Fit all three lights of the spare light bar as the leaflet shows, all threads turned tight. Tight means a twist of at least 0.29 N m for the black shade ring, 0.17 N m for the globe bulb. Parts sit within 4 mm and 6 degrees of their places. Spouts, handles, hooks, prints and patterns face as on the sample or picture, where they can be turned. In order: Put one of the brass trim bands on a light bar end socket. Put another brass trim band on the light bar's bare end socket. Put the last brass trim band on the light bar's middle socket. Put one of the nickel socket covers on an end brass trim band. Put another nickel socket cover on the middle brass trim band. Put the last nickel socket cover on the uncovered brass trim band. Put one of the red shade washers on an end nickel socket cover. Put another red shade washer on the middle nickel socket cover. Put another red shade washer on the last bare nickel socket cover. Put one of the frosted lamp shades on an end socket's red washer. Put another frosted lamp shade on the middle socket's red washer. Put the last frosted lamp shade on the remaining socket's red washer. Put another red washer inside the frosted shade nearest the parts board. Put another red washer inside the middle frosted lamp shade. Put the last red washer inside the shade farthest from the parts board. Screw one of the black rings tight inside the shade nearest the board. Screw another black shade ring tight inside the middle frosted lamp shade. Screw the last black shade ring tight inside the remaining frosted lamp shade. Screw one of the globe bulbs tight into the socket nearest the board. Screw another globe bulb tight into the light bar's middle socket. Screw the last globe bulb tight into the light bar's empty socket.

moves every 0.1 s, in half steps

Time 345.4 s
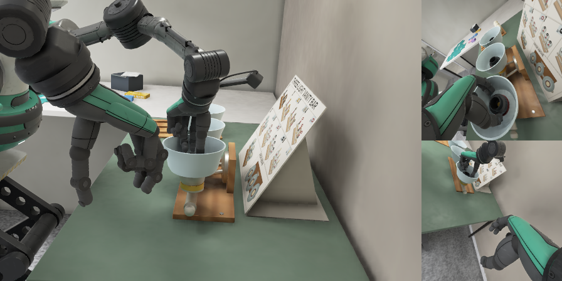C518 R477553373500600500576500565062t514508624i523585625m506585626r490540566l478539560e385539357 L499574473500600500530500405054t516488625i523419625m506419625r490460566l479461560e458515515

L500502500
hold
L500506500t499495500i500504500m500504500
L498520500500502500500i500505500m500505500e508512510
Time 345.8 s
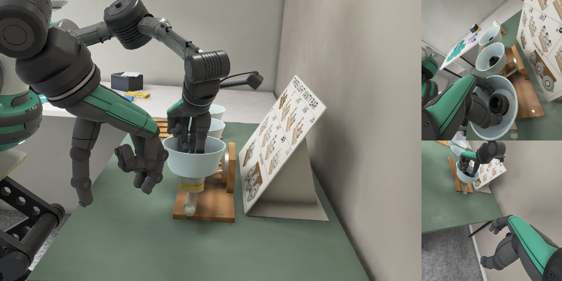C518 R477553373500600500576500565062t514508624i523585625m506585626r490540566l478539560e385539357 L499575473500600500530500404049t515486625i523421625m506422625r490460566l479461560e458515515

L498526502500504500500t500495500i500505500m500505500e510520512
L498518502500506500500t500496500i500505500m500505500e508512510
L500508502500510500500t501500500i501500500m500505500e504504510
L500504502500514500500t501498500i500501500m501500500e504502510
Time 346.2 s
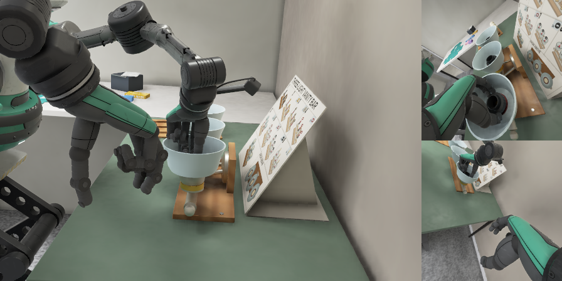C518 R477553373500600500576500565062t514508624i523585625m506585626r490540566l478539560e385539357 L498577473500600500524500403046t515486625i524424626m506426625r490460566l479461560e460518517

L500504500500532500500t500491499i500504499m500502499r500499499l500499499e505500522
L500506500500566500500t500484498i499507499m500504499r500500497l501500497e514506543
L500504500498594500500t500483497i499508499m500506498l501500497e523518565
L500502500498606500500t500483497i499509499m500508498r500500497l501500497
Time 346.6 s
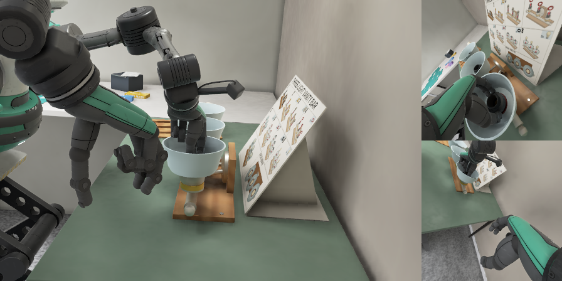C518 R477553373500600500576500565062t514508624i523585625m506585626r490540566l478539560e385539357 L499577473500600500475500403043t515483624i524424625m506425625r491460563l479461557e463520525

L500502500498610500500r500500497l501500497e501464572
L498504500500610500500r500500497
L498504500500608500500r500500497l500500498
L498504500500608500500
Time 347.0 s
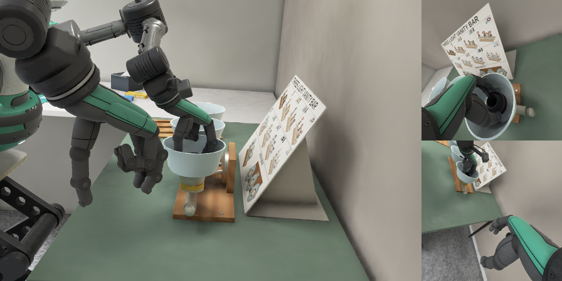C518 R477553373500600500576500565062t514508624i523585625m506585626r490540566l478539560e385539357 L499577473500600500414500449043t515483624i524424626m506425625r491460559l479461554e463515541

L496504498498608500500i499510498r499499498l500499498
L496504498498608502500
L496504498498608502500e484520597
L494504498498610502500m500510498r500499499l500499499
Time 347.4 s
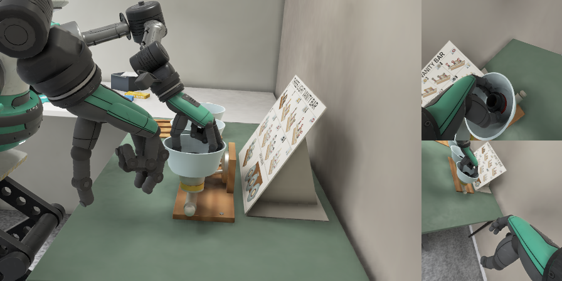C518 R477553373500600500576500565062t514508624i523585625m506585626r490540566l478539560e385539357 L499578473500600501403500524043t514482624i524424625m506425625r490459558l479460552e461517561

L494504498498608502500
L494502498498602502500e484532559
L494502500498596502500t503486498m500511497r500499499l500499499
L494504498498594502500
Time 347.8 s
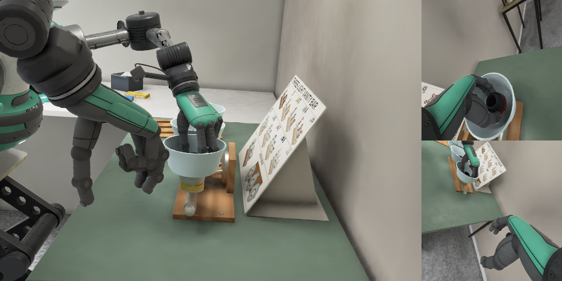C518 R477553373500600500576500565062t514508624i523585625m506585626r490540566l478539560e385539357 L499578473501600501443500582043t513482624i524424625m506424625r490458556l478459551e458524573

L494504498498594502500
L494502500498598502500e519568481
L494502500498604504500t505485498r499499499
L494502500500608504500
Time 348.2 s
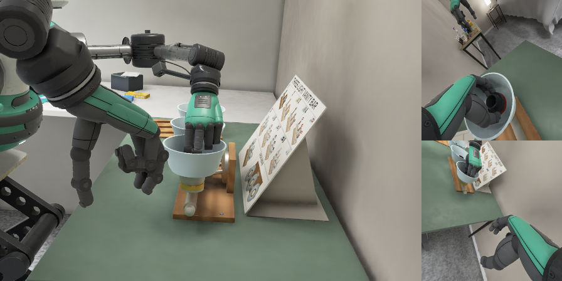C518 R477554373500600500576500565062t514508624i523585625m506585626r490540566l478539560e385539357 L499578473501600500511500599043t513483624i524424625m506425625r490458556l478458551e462537570

L494502500500610504500
L494504500500610504500
L494504500500610504500e522492391
L494502502500610502500
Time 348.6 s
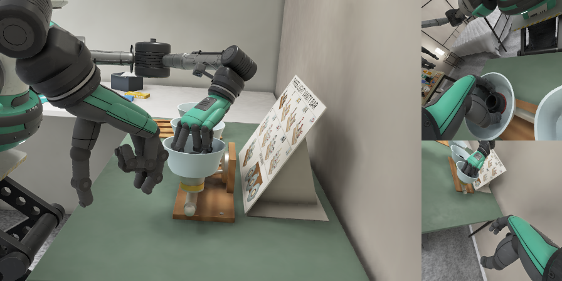C518 R477553373500600500576500565062t514508624i523585625m506585626r490540566l478539560e385539357 L499578472501600499578499563043t514484625i524425625m506426625r490457556l478458551e467541551

L494502502502610502500t503483497m500508498
L496502502502598502500e496482388
L496502502502582502500e490466408
L494504502502572502500e485442423
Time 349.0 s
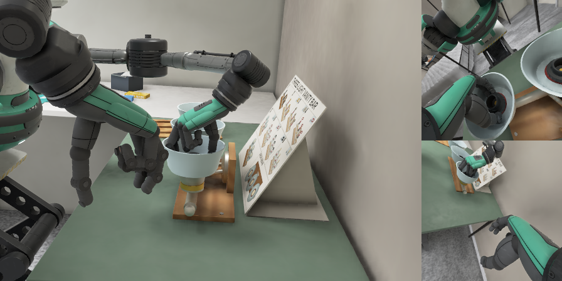C518 R477553373500600500576500565062t514508624i523585625m506585626r490540566l478539560e385539357 L499578472501600499600499502043t515484625i524426625m506427625r490457556l478458551e467536530

L496502504502554502500e484442441
L500502504502526502500i500507499m500505498
hold
L498502504
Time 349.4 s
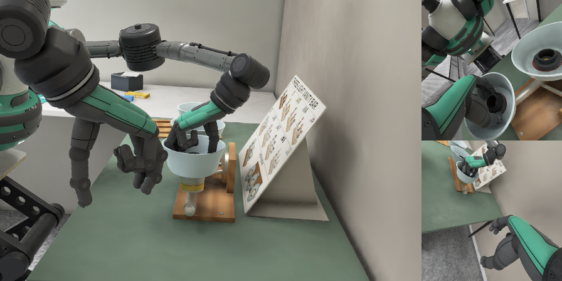C518 R477553373500600500576500565062t514508624i523585625m506585626r490540566l478539560e385539357 L499578472500600500599500484043t516484624i524426625m505427625r490457556l478458551e465530522

Lt499482497
hold
L498502504500516500500t499475495i499511498m501509498e493478484
L498502502500542500500t500474494i499512498m501510497e478456453
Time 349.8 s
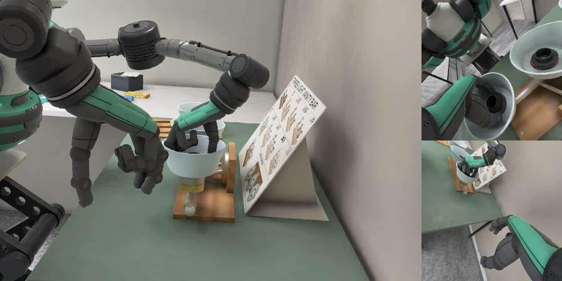C518 R477553373500600500576500565062t514508624i523585625m506585626r490540566l478539560e385539357 L499578472500600499597499477043t516484624i524426625m506427625r490457556l478458551e464528521

L498502502502560500500t500474494e466450439
L498502502502558500500t500474494m500510497e470462447
L500502504500536502500
L500502504
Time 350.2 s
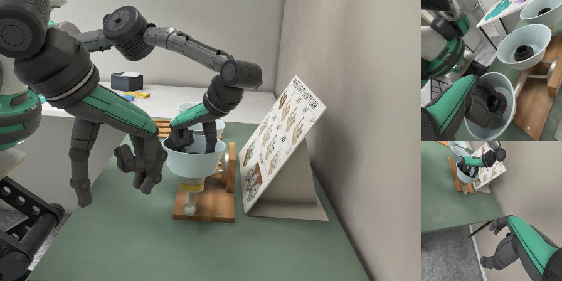C518 R477553373500600500576500565062t514508624i523585625m506585626r490540566l478539560e385539357 L498578472500600500585500448042t517484624i523425625m505427625r490457556l478458551e459521511

Lt497474494
hold
Lt497483497i500508499m501507498
L500502504500498500500t499496500i500502500m500502500
L500502504500496500500t500501500i500499500m500499500
